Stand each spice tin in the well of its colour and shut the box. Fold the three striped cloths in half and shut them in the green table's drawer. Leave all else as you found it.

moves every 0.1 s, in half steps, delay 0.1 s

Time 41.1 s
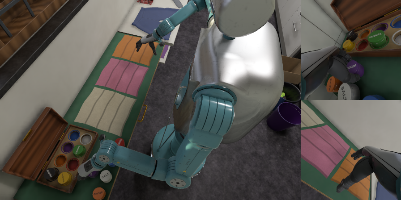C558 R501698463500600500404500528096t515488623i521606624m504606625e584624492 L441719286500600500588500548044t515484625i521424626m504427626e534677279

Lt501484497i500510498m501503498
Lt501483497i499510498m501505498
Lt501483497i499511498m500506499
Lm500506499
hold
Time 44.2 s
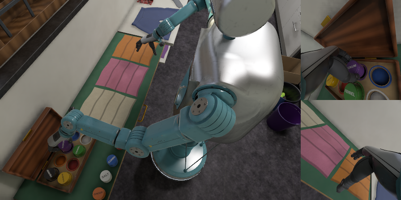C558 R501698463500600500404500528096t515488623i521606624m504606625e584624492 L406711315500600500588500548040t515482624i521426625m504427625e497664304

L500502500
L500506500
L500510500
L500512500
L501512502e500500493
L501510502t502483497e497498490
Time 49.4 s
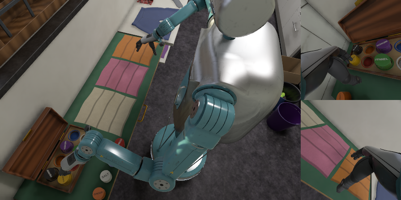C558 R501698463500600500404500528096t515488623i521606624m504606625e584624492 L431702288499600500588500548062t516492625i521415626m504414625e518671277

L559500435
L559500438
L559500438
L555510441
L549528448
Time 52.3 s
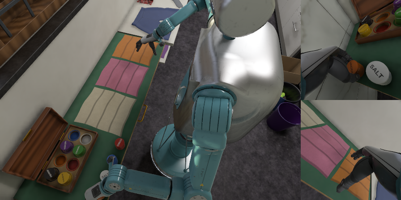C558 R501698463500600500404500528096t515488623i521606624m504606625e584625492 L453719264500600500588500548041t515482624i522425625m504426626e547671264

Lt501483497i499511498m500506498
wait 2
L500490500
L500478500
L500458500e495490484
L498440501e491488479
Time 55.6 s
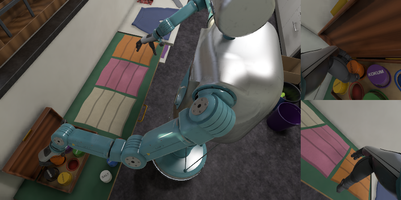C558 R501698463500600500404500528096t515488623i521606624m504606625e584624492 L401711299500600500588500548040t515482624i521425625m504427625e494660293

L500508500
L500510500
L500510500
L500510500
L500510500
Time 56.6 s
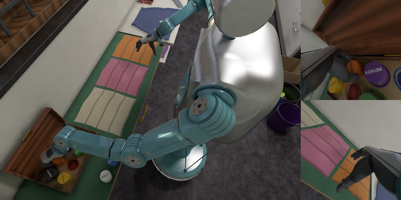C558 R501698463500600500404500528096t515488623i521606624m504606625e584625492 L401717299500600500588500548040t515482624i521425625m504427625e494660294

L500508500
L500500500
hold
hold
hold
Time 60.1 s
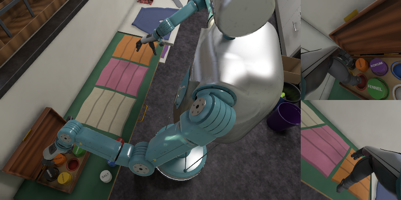C558 R501698463500600500404500528096t515488623i521606624m504606625e584624492 L414702299499600500588501548062t515492624i521415625m504415625e504667287

L588502501
L588502501
L588502501e568520471
L590502500e568516471
L588502501e569514475
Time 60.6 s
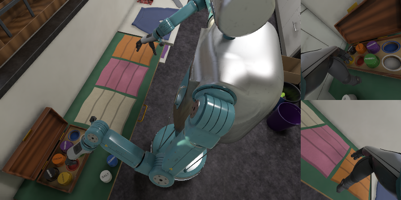C558 R501698463500600500404500528096t515488623i521606624m504606625e584624492 L435702299499600500588501548062t515492624i521415625m504415625e519673281

L588502501e571512478
L590502502e573508480
L584514502e572504483
L573530500e572500486
L548548501e557500492
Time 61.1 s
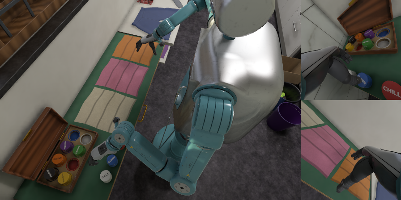C558 R501698463500600500404500528096t515488623i521606624m504606625e584624492 L460705299500600500588500548062t515492624i521415625m504415625e543676274

L521558501e534500499
L506558501e518502504
L500546500e511502504
L500532500e507502502
L500520500e504500502
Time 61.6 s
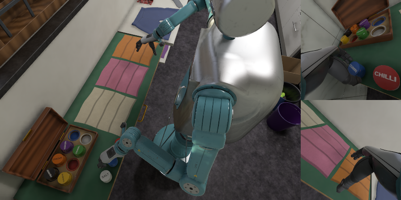C558 R501698463500600500404500528096t515488623i521606624m504606625e584625492 L463717300500600500588500548062t515492624i521415625m504415625e548676274

L500512500e503500500
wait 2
Li500501500
Lt500495500i500505500m500505500
hold
Lt500495500i500505500m500505500
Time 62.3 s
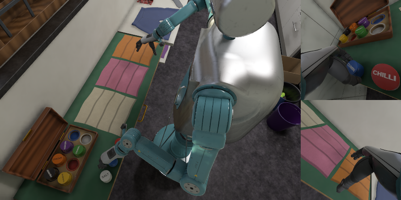C558 R501698463500600500404500528096t515488623i521606624m504606625e584625492 L463719299500600500588500548057t515490624i521418625m504417625e548676274

Lt500496500i500505500m500505500
Lt500496500i500505500m500505500
Lt500496500i500505500m500505500
Lt500496500i500505500m500505500
Lt500496500i500499500m500505500
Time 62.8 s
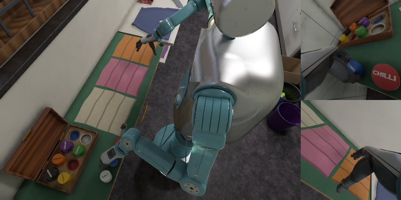C558 R501698463500600500404500528096t515488623i521606624m504606625e584625492 L463719299500600500588500548043t515484625i521425626m504426625e548676274

Lt500499500i500501500m501500500
Lt500493499i500505499m500501499
Lt500487498i500509499m500503499
Lt501484497i499510498m500505499
Lm500505499
Lt501484497i499512498m500507499
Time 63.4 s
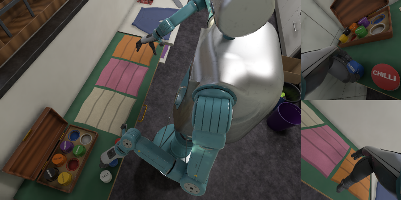C558 R501698463500600500404500528096t515488623i521606624m504606625e584625492 L463719299500600500588500548041t515482624i521426625m504426625e548676274

hold
hold
L500498500
L500492500
L500480500
L500458500
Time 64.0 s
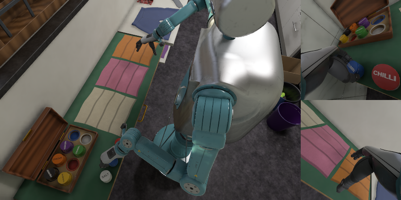C558 R501698463500600500404500528096t515488623i521606624m504606625e584625492 L463717299500600500588500548041t515482624i521426625m504427626e548676274

L498438501
L495424504
L488422507
L464440519
L441466535e421504532
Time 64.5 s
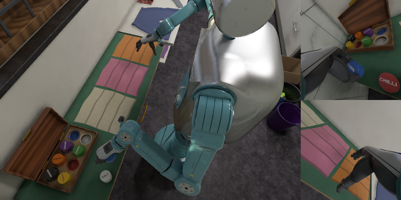C558 R501698463500600500404500528096t515488623i521606624m504606625e584624492 L461700301500600500588500548041t515482624i521426625m504427626e543676274

L427486543e417500540
L423494544e422496546
L422498546e428494547
L422498546
L424498545
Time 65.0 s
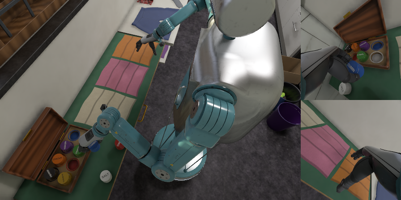C558 R501698463500600500404500528096t515488623i521606624m504606625e584625492 L439697314501600500588500548041t515482624i521426625m504427626e518675288

L423498544
L423498544
L424498545
L424500545e441464545
L427508543e440456530
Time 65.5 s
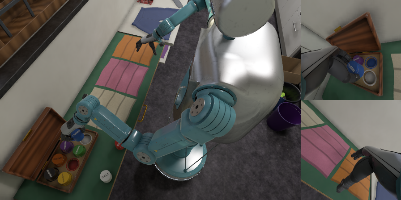C558 R501698463500600500404500528096t515488623i521606624m504606625e584625492 L419697326501600500588500548041t515482624i521426625m504427626e501667302

L444530532e459466521
L466550518e477482510
L487556510e490492497
L496548501e500500493
L500534497
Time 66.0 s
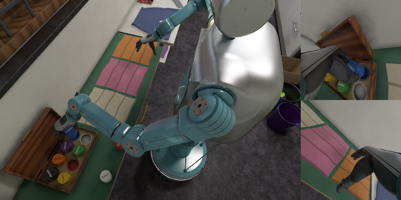C558 R501698463500600500404500528096t515488623i521606624m504606625e584625492 L410707331500600499588500548041t515482624i521426625m504427626e495662304

L502522499
hold
hold
hold
L500504500
L500508500
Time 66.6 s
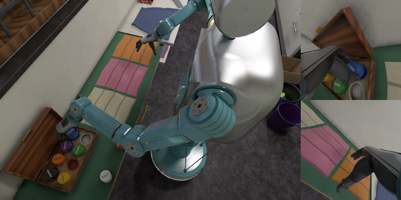C558 R501698463500600500404500528096t515488623i521606624m504606625e584625492 L410711330500600500588500548041t515482624i521426625m504427626e495662304

L501510502t502483497i500511498m500506498
L501510502
L500510500
L500510500
L500510500
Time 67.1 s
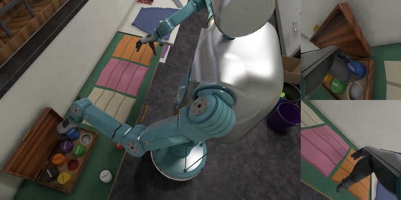C558 R501698463500600500404500528096t515488623i521606624m504606625e584625492 L410714331500600500588500548040t516482624i521426626m503427625e495663305

L500510500
L500510500
L502512499
L502510499
L500510500
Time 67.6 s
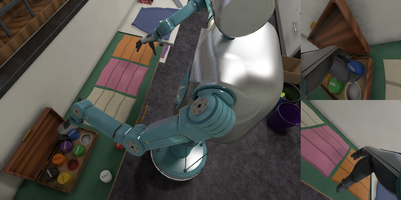C558 R501698463500600500404500528096t515488623i521606624m504606625e584625492 L410716331500600500588500548040t516482624i521426626m503427625e496663305

L500510500
L500500500
hold
hold
hold
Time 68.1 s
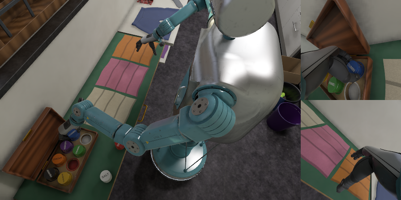C558 R501698463500600500404500528096t515488623i521606624m504606625e584625492 L410717331500600500588500548040t516483624i521426625m503427625e496663306

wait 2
Lt501487498i499508499m501504499
Lt500495500i500503500m500502500
Lt500501500i500499500m500499500
Lt500501500
Lt500501500i500498500m500498500
Lt500502500i500498500m500498500
Lt500505500i500494500m500494500
Lt500509500i500490500m500490500
Lt500506500i500492500
Lm501495500
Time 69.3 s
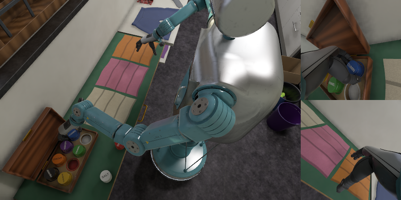C558 R501698463500600500404500528096t515488623i521606624m504606625e584625492 L410717331500600500588500548061t515492625i521415626m503417625e496663306

hold
hold
L500498500
hold
L499498498
L499496498
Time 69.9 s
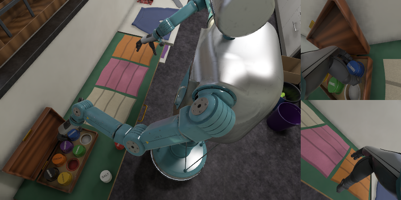C558 R501698463500600500404500528096t515488623i521606624m504606625e584625492 L410717331500600500588500548063t515492625i522414626m504415625e496663306

L500492500
L500488500
L500480500
L500462500500498500500t500499500
L504446499
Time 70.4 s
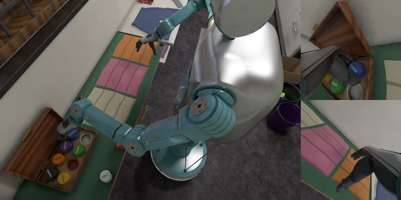C558 R501698463500600500404500528096t515488623i521606624m504606625e584625492 L410713331500600500588500548063t515492625i521414626m504415625e496663305

L526446495
L551456491
L572474488
L582492486
L586500485
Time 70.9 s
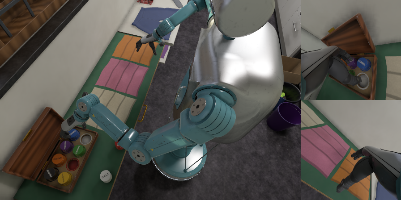C558 R501698463500600500404500528096t515488623i521606624m504606625e584625492 L424702328499600500587501548062t515492625i521414626m504415625e504669297

L586502485e554526459
L586502488
L586502488
L586502485
L586502485
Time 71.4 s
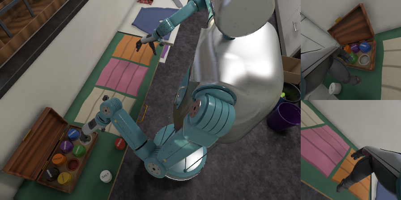C558 R501698463500600500404500528096t515488623i521606624m504606625e584625492 L445702325499600500588501548062t515492625i521414626m504415625e516674289

L586502485
L585504486e558506464
L576520488e558502464
L564538489e557500469
L540552493
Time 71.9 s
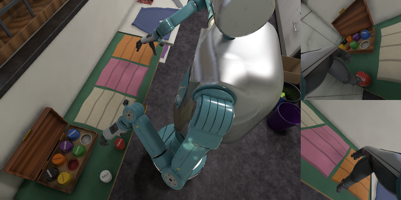C558 R501698463500600500404500528096t515488623i521606624m504606625e584625492 L467704321499600500587500548062t515492625i521414626m504415625e532677279

L514558499
L501554502
L500542500
L500528500
L500518500
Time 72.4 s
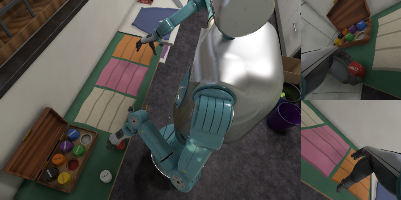C558 R501698463500600500404500528096t515488623i521606624m504606625e584625492 L470718320500600500587500549062t515492625i521414626m504415625e540677277

hold
L500502500
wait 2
Lt500496500i500504500m500505500
hold
Lt500496500i500504500m500505500
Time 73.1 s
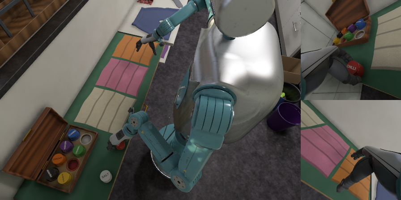C558 R501698463500600500404500528096t515488623i521606624m504606625e584625492 L470719320500600500587500549058t515490625i521416626m504417625e541677277

Lt500496500i500504500m500505500
Lt500496500i500505500m500505500
Lt500496500i500505500m500505500
Lt500496500i500505500m500505500
Lt499496500i500506500m500505500
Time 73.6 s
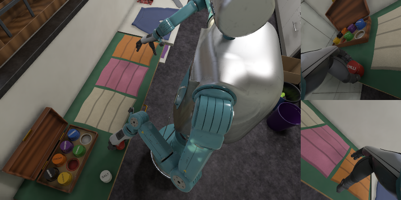C558 R501698463500600500404500528096t515488623i521606624m504606625e584625492 L470719320500600500587500549044t516484625i521425626m504426626e541677277

Lt500501500i500506500m499500500
Lt500495499i500503499m500502499
Lt501488498i499506498m500503499
Lt501481497i499509498m500505499
Lt501483497
Lt501483497i500511498m500506498
